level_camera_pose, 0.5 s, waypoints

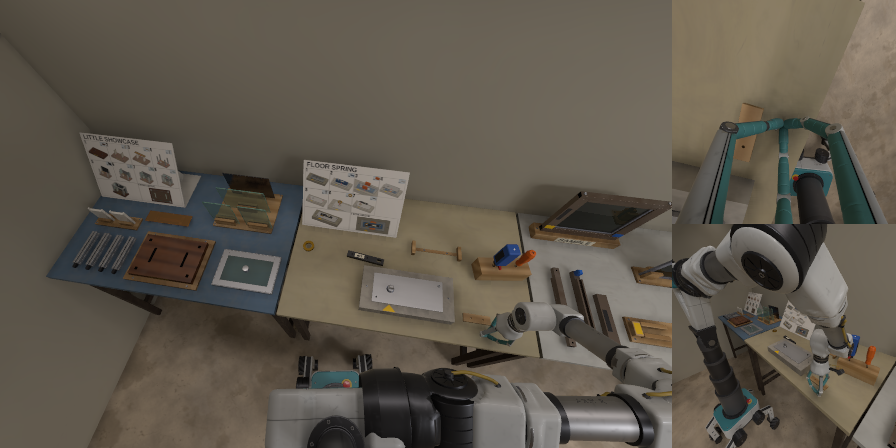R 550 1147 194, 0 100 0, -37 0 -93, 1, tips 0 -7 199, 5 3 199, -7 3 199. Base. Camera 1159, -1 87 50, 100 1 0
R637787298500600500463500407001t500500500i500500500m500500500 B500500500

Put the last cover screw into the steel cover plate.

R637787298500600500481500402000t500501499i499499500m502499499
